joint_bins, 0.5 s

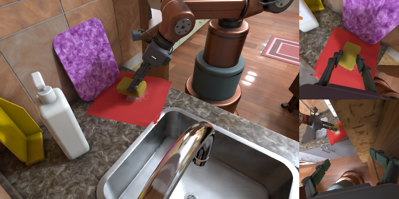R joints 34 45 -76 129 20 -53 -134, 416 22 1088, 33 57 -75, 78 -61 -13, 138. L joints 2 11 7 93 20 -65 152, 546 406 926, 53 -9 -84, -33 -94 -11, 53. Torso joints 694. Camera 555 947 1377, -8 -70 -71, -99 15 -4

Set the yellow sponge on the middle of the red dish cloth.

128 128 128 128 128 128 128 255 129 128 127 118 129 137 126 96 128
